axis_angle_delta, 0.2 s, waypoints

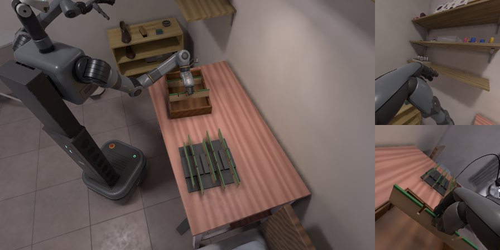R 442 -512 152, -6 -4 -100, -77 -63 7, 0, tips 16 38 123, 24 54 125, 6 54 124, -14 42 57. L 556 64 498, 40 -74 -54, -90 -21 -38, 96, tips 17 13 122, 29 -106 123, 6 -107 125, -18 -107 121. Base. Camera -440 -927 1187, 51 26 -82, 43 -90 -2

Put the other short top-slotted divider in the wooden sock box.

right position: -0.4 0.3 -1.0; rotation: -0.68 -0.04 -0.73 2.0; thumb: 0.4 2.9 -1.4; index: -0.1 -1.6 -0.7; middle: 0.0 -1.3 -0.7; ring: 0.0 0.0 0.0
left position: 0.0 0.0 0.0
base: 0.0 0.0 0.0
